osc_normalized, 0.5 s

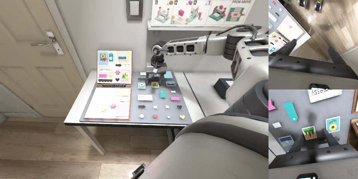R 438 -427 853, 0 1 -100, 60 80 0, 71. L 388 110 1228, 0 0 -100, 0 100 0, 110. Base. Head -35 46. Camera 106 -46 1286, 57 -40 -72, -57 -82 0

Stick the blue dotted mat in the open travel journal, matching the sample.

[-0.009, -0.712, -0.030, 0.004, -0.001, -0.001, -0.29, 0.000, 0.000, 0.000, 0.000, 0.000, 0.000, -1.00, 0.000, 0.000, 0.000, 0.000, 0.000]
